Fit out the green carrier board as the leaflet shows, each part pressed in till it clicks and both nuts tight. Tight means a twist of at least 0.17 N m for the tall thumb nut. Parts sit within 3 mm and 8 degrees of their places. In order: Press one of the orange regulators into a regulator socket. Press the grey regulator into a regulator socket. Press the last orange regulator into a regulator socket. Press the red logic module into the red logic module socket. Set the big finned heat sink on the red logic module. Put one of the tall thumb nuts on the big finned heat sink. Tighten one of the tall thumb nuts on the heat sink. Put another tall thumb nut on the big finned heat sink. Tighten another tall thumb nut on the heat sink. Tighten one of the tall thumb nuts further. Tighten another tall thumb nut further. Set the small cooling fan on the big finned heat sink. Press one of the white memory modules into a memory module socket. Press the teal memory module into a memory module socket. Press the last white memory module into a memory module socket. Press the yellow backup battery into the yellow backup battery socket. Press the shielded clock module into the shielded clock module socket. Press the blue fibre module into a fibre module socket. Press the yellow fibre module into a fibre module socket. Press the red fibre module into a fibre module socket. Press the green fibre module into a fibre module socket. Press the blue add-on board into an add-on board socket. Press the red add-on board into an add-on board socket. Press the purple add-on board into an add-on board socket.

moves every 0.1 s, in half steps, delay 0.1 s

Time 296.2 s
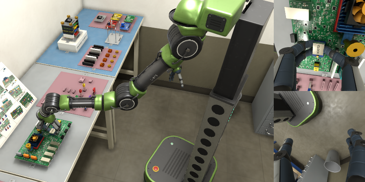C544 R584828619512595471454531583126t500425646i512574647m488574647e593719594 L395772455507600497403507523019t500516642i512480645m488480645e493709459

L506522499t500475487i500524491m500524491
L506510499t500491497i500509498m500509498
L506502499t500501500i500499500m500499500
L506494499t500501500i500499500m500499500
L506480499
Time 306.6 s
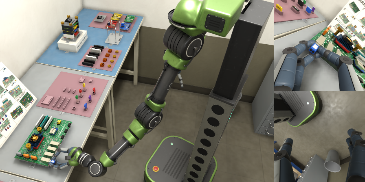C544 R584828619512595471454531583126t500425646i512574647m488574647e593719594 L405774414403525498486452587000t500502639i512482648m488505640e519720442

hold
hold
L488496501t500480488i500530487m500511494
L496498498t500493497i500511497m500504498
L500498498500500500500t500501500i500499500m500499500
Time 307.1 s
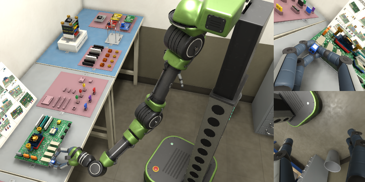C544 R584828619512595471454531583126t500425646i512574647m488574647e593719594 L405774414403526498485452587000t500502639i512482648m488505640e519720442

L504498498t500502500i500498500m500498500
L504498500t500504500i500498500m500498500
L506498499t500505500i500497499m500497500
L514498497502502500500t500511503i500496498m500481504
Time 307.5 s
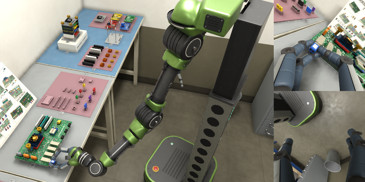C544 R584828619512595471455531583126t500425646i512574647m488574647e593719594 L406774414403526498485452587000t500503639i512479649m488503640e520721443

L523500492504504500500t500514505i500498498m500473506
L531500489504506502500t500514505i500501499m500475507
L533500487506506501500i500503500m500489504
L531500489506506501500t500505502i500503500m500498502
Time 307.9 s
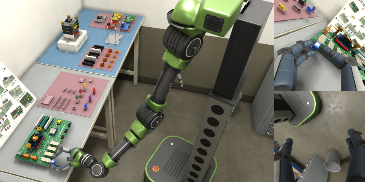C544 R584828619512595471454531583126t500425646i512574647m488574647e593719594 L409774413403526500487451586021t500517643i512477647m488481645e522721442

L529502489
L520500494502504500500t500501501m500502500
Li500501500
L504498500
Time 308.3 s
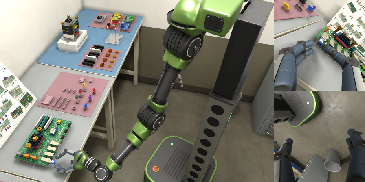C544 R584828619512595471454531583126t500425646i512574647m488574647e593719594 L413775411403525503490448585025t500521645i512479647m488479647e523721441

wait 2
Lt500495500i500505500m500506500
L502498498
Lt500495500i500505500m500506500
Lt500495500i500505500m500506500
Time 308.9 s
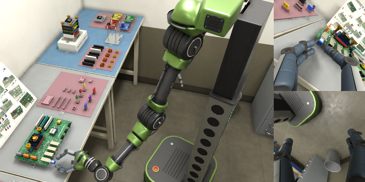C544 R584828619512595471454531583126t500425646i512574647m488574647e593719594 L414775411403525504490448585017t500518645i512483647m488484647e523721441

L500498500t500495500i500505500m500506500
Lt500495500i500505500m500506500
L498498502t500495500i500505500m500506500
Lt500495500i500505500m500505500
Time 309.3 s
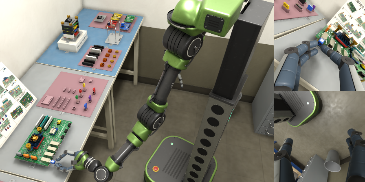C544 R584828619512595471454531583126t500425646i512574647m488574647e593719594 L413775411403525504490448585005t500512645i512489647m488491647e523721441

Lt500495500i500506500
L498498500t500496498i500504498m500505498
L492498501t500484491i500513493m500514493
L484498503t500473481i500522487m500523486
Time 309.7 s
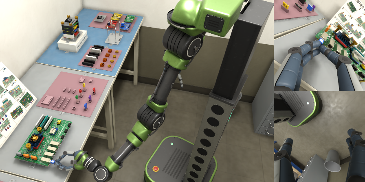C544 R584828619512595471454531583126t500425646i512574647m488574647e593719594 L413775411403525504490448585000t500506645i512495647m488495647e523721441

L478498506t500466474i500528483m500529481
L472496507
L470496505500500500500t500468476m500524484
L472496503i500524486m500519487
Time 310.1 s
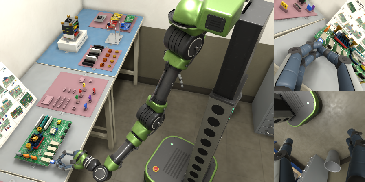C544 R584828619512595471454531583126t500425646i512574647m488574647e593719594 L412774412403525504490448585000t500501642i512499643m488507642e521720440

L484500501t500482486i500515491m500512492
L494500501t500485489
hold
Lt500486490i500512493m500510493
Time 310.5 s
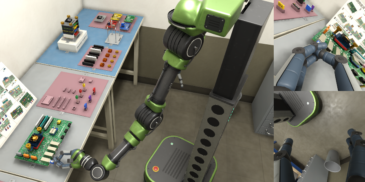C544 R584828619512595471454531583126t500425646i512574647m488574647e593719594 L409774413403525503489448585000t500490635i512508639m488512638e520720440

hold
Lm500510493
Lt500487491m500510493
Lt500488491i500513493m500509492
L488500501t500489492i500512494
L484500503t500487490i500514492m500509491
L482498504i500515491m500510493
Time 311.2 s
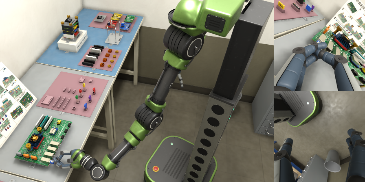C544 R584828619512595471454531583126t500425646i512574647m488574647e593719594 L409774413403525503489448585000t500489635i512508640m488511637e520720440

L480498504t500486490
hold
Lt500486490m500511494
hold
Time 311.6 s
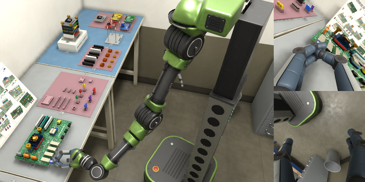C544 R584828619512595471454531583126t500425646i512574647m488574647e593719594 L408774413403525503489448585000t500489634i512508640m488510637e519720440

L486500501i500515490m500512493
Lt500488491i500513492m500511495
Lt500489492i500512492m500510495
Lt500490493i500511493m500509495
L496502498t500495497i500506496m500504498
L509504493t500512505i500491503m500489504
L517504490t500528509i500476506m500474507
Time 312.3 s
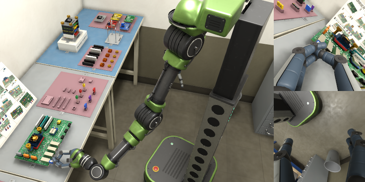C544 R584828619512595471454531583126t500425646i512574647m488574647e593719594 L408774413403525503489448585000t500490635i512507640m488509639e519720440

L524504494t500530510i500473507m500474507
L528498495m500473508
L530490499500500498500t500526509m500476508
L525476512497500494500m500476508
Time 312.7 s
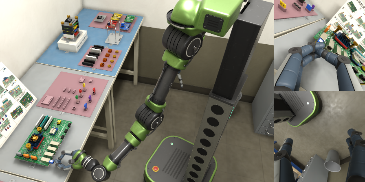C544 R584828619512595471455531583126t500425646i512574647m488574647e593719594 L411774412403525504490448585000t500496636i512503639m488503639e521720440

L523472530497502488500t500526509i500476508
L519468556494502480500t500526509m500475509
L518464583492502475500t500527509i500475509
L516462609489504467500
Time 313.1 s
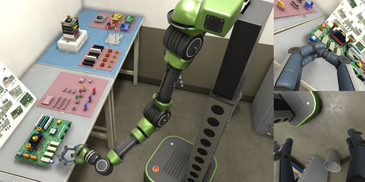C544 R584828619512595471454531583126t500425646i512574647m488574647e593719594 L415770418406534504486451586000t500496636i512503638m488503638e530724448

L516462629486504459500
L515462643486504455500t500527508i500474509m500474509
L514462653486504453500t500527508
L512466656486504451500i500479507
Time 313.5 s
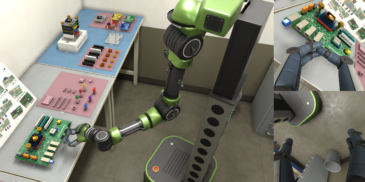C544 R584828619512595471454531583126t500425646i512574647m488574647e593719594 L418765441418557502477464590005t500511641i512489645m488489645e543727461

L510470658485504449500i500493502
L506474658487504449500t500502501i500498500m500498500
L506476658487504449500t500500501i500500499
L504478658487504447500t500499501i500501500m500501500
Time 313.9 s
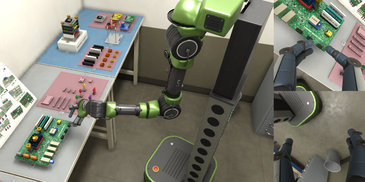C544 R584828619512595471454531583126t500425646i512574647m488574647e593719594 L420760470439579497471481594029t500524644i512478648m488478647e546728463

L504482658487504447500i500501500
L505484660489502447500t500499500
L505486660489502447500t500499500
L505488660489500447500i500501499
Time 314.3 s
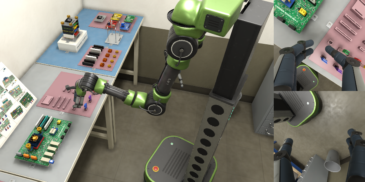C544 R584828619512595471454531583126t500425646i512574647m488574647e593719594 L421758498467594491470498595027t500523645i512478647m488479647e530726467

L503492660489500447500t500499500m500501499
L502496656489500449500
L501500648489502451500i500501500
L502506628492502457500
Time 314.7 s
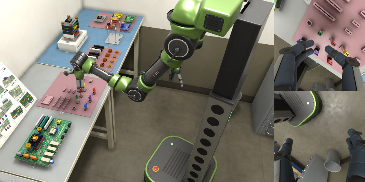C544 R584828619512595471454531583126t500425646i512574647m488574647e593719593 L422757526498599483472516595025t500522645i512480646m488480646e509717481

L502510606495500464500
L503516576496498474500
L505520552498500482500
L503528528499500490500
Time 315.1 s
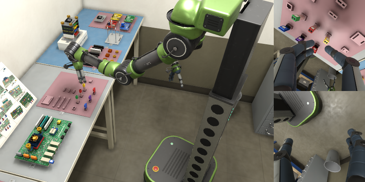C544 R584828619512595471454531583126t500425646i512574647m488574647e593719593 L423759544519596478476526594024t500522645i512480647m488480646e493702496

L501536514
L500540502
L502538498
L502528496
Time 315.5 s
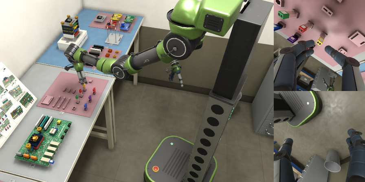C544 R584828619512595471454531583126t500425646i512574647m488574647e593719593 L423766547522595478477527594024t500522645i512480647m488480646e489697499

L502514498
hold
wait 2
Lt500496500i500505500m500504500
L502500498500500502500
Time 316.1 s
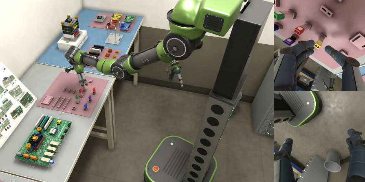C544 R584828619512595471454531583126t500425646i512574647m488574647e593719593 L423768547521595478477527594024t500522645i512480647m488480646e489697499

Lt500496500i500505500m500504500
Lt500496500i500505500m500504500
L504498496502500502500t500496500i500505500m500504500
Lt500496501i500505500m500504501
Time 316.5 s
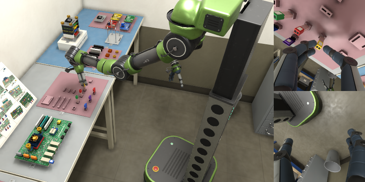C544 R584828619512595471454531583126t500425646i512574647m488574647e593719593 L423769547521595478477526594015t500517645i512486647m488484646e490697499

Lt500496501i500505500m500504501
L500498498500500500500t500501500i500501500m500505500
Lm500506499
Lm500506499
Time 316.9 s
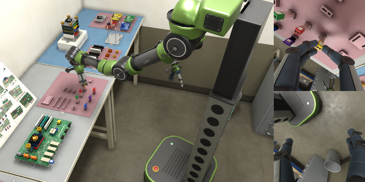C544 R584828619512595471454531583126t500425646i512574647m488574647e593719593 L423769547520596479477526594008t500514646i512489648m488489647e490698498

L502498500t500499500i500502499m500501500
L502492498t500484493i500513494m500510495
L504476498t500470484i500524488m500520489
L504456496t500464475i500532481m500526483
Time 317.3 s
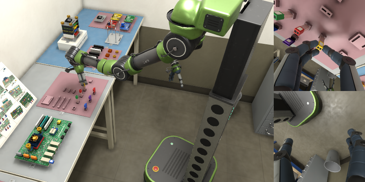C544 R584828619512595471454531583126t500425646i512574647m488574647e593719593 L423768547520596479477526594004t500513645i512489647m488495645e490698499

L505434486500500504500t500468477i500535479m500518488
L507420471501500510500t500471480m500516489
L513418449501498516500t500472482i500537478m500515491
L518424428502498522500
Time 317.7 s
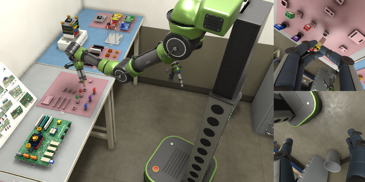C544 R584828619512595471454531583126t500425646i512574647m488574647e593719593 L424759545518596479476525594000t500507642i512487647m488505640e493702497

L522436406503496528500
L526448387503496536500
L528460367506496542500
L531468353506496548500t500472482i500537477
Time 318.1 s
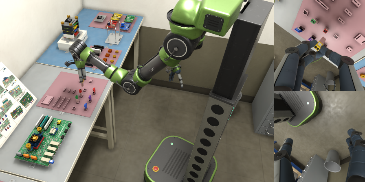C544 R584828619512595471454531583126t500425646i512574647m488574647e593719593 L426747531502598482471518594000t500508642i512488647m488505640e504713487

L532480340507496552500
L531490336507494554500
L531500334507494554500
L527506335507496554500
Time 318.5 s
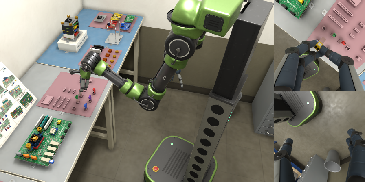C544 R584828619512595471454531583126t500425646i512574647m488574647e593719593 L430743504472595486465503594000t500508642i512488647m488505640e527725471

L525514335507496554500i500538476
L523520337507496554500
L520526344509496553500
L516530350509496551500
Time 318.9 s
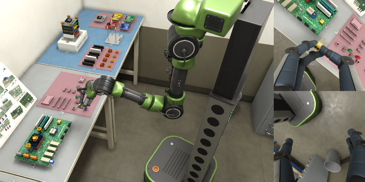C544 R584828619512595471454531583126t500425646i512574647m488574647e593719594 L434744476444582491465486593000t500508642i512488647m488505640e553728464

L511536352509496551500t500473483
L507542355509496551500
L501552353509496551500
L495558354509496551500
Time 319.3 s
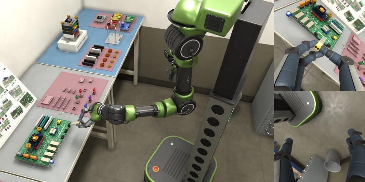C544 R584828619512595471454531583126t500425646i512574647m488574647e593719594 L435750450422562495470470591000t500508642i512488647m488505640e564726470

L486564365508498547500
L477566382508498543500i500538475m500514490
L468566409505498534500
L462566433504498526500
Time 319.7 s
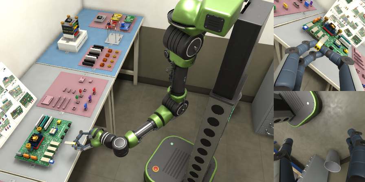C544 R584828619512595471454531583126t500425646i512574647m488574647e593719594 L432761426407537497480457588000t500508642i512488647m488505640e552728466

L460560461503498516500
L462552481501500510500
L465536495500500504500t500474484i500539474
L470522503
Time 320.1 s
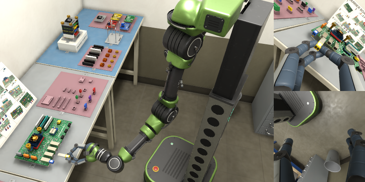C544 R584828619512595471454531583126t500425646i512574647m488574647e593719594 L425771417403524497485452587000t500508642i512488647m488506640e539727455

L480508504
hold
hold
hold
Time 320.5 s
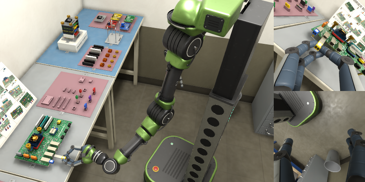C544 R584828619512595471454531583126t500425646i512574647m488574647e593719594 L421774418403524497486452587000t500508642i512488647m488506640e535726452

L500500500500500502500
L498502498498500504500
hold
L498500498
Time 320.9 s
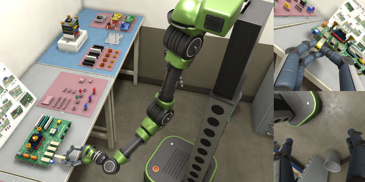C544 R584828619512595471454531583126t500425646i512574647m488574647e593719594 L420775418403523497486453587000t500508642i512488647m488506640e534726451

L496498500t500474485i500540473
L492498501
L490498501
L488498501
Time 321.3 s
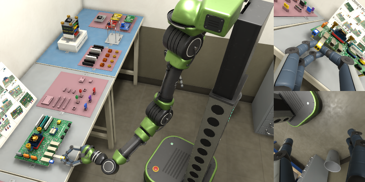C544 R584828619512595471454531583126t500425646i512574647m488574647e593719594 L419775418403522497487453587000t500508643i512488647m488506640e533725450

L490498503
L492498503
hold
L498498500
